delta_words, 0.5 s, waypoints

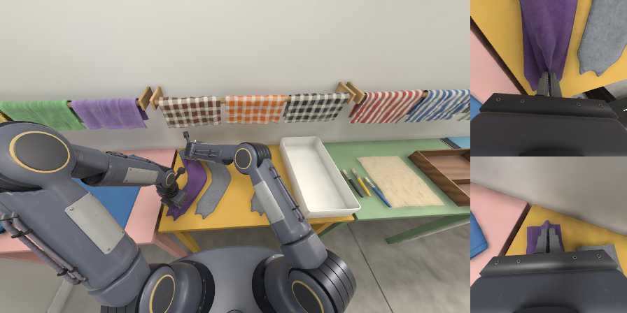R -260 656 602, -35 71 61, 86 0 50, 4. L -244 658 293, 1 100 -1, 91 -1 -42, 3. Base. Head -3 49. Camera 691, 0 75 66, 100 0 0

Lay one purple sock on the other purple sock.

R left 14 down 12 tipaway 0 close 2 L left 14 down 12 near 1 tipaway 0 close 3 B500500500 E499500
